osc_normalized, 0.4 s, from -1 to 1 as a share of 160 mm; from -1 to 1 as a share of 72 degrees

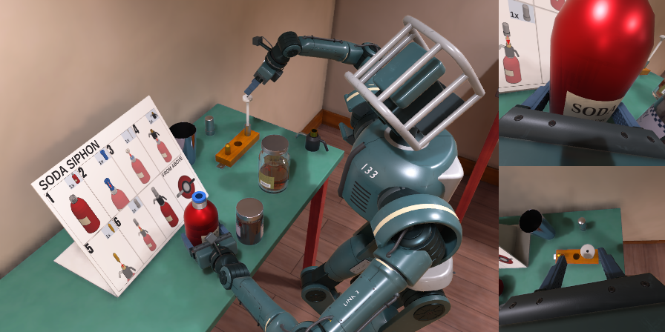R 366 -497 1076, 53 -21 -82, -39 -92 -1, 59. L 530 -41 880, 45 -88 -17, -89 -46 0, 93. Base. Camera 425 846 1914, -3 -75 -66, -100 4 0

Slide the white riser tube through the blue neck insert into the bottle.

[0.009, -0.050, -0.085, 0.002, 0.001, -0.021, -0.07, 0.000, 0.000, 0.000, 0.000, 0.000, 0.000, -0.38, 0.000, 0.000, 0.000]
